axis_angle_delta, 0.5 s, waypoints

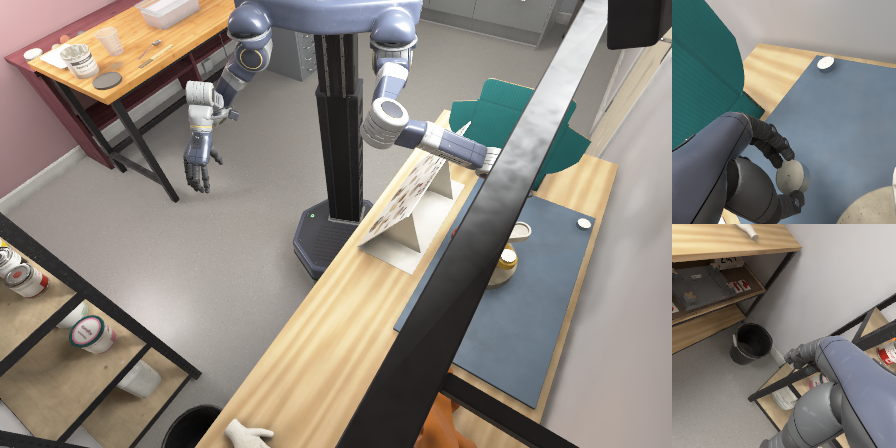R 406 -282 201, 0 0 -100, 100 0 0, 96, tips 15 -12 123, 21 106 124, 4 106 125, -13 107 122, -28 104 102. L 301 606 112, 9 5 -99, 69 -73 3, 32, tips 15 -23 125, 24 -70 125, 6 -69 125, -10 -43 56, -22 -41 51. Base. Camera 1098 311 1021, -57 -18 -80, -22 97 -6

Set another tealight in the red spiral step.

right position: 0.0 -0.1 0.0; rotation: 0.38 -0.90 -0.21 0.1
left position: 7.8 -10.2 2.8; rotation: 0.06 -0.08 1.00 32.3; gripper: 1.7; thumb: 0.0 -0.9 -0.1; index: -0.1 0.5 -0.1; middle: 0.0 0.4 -0.1; ring: -0.1 0.0 0.0; little: 0.0 0.0 0.0
base: 0.0 0.0 0.0
